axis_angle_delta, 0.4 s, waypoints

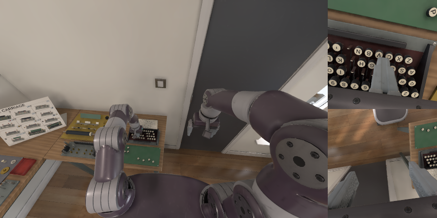R 318 -141 442, 0 0 -100, 0 100 0, 94. L 494 267 47, 0 0 -100, 0 100 0, 0. Base. Camera 16 5 928, 67 6 -74, 9 -100 0

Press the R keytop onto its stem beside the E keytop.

right position: 0.4 0.2 0.0; rotation: -0.41 0.91 0.02 0.1
left position: -2.4 1.3 1.3; rotation: -0.03 0.17 0.98 2.9; gripper: 2.7
base: 0.0 0.0 0.0
